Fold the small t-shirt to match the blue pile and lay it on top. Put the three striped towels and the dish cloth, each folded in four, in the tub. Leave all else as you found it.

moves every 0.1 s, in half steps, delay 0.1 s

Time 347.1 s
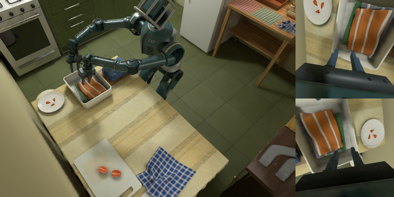C555 R363807532489594467424471442038e405765615 L388806504473595486572530562037e477756495

L500500500 B499507502
B499510504
R500500500 B499513505
B499515506
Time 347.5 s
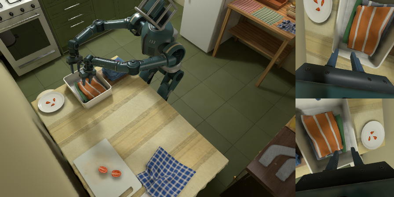C555 R365807529489594467425471441038e406765613 L390806501473595486572530563037e479756493

B498518507
B498520508
B498523508
B497525509
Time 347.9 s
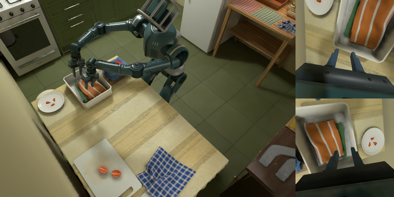C555 R370808521490594466426471440038e410765605 L396806494473595485571530564037e486756487

B497527511
B497529512
B497532512
B497533512
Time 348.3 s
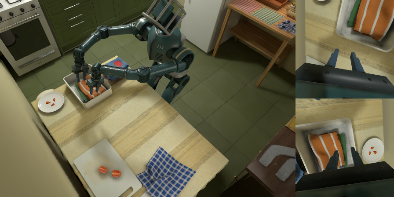C555 R381808506491594466428471438038e417765592 L407806480473595484568530567037e496756477

B496535513
B496536514
B496537514
B496538514
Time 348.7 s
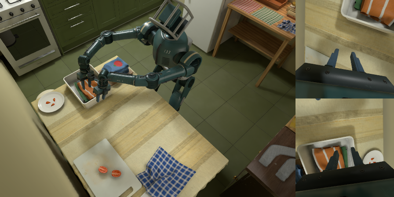C555 R393808490492594466430471435038e427765577 L421806464474595484566530569037e510756465

B496538515
B496540515
B496541516
B496541516
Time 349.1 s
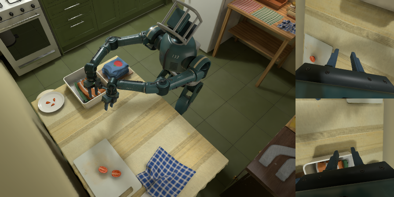C555 R408808472494594466433471432038e438765560 L437806447475595482563530572037e526756451

B496540516
B496540515
B496540515
B496540515
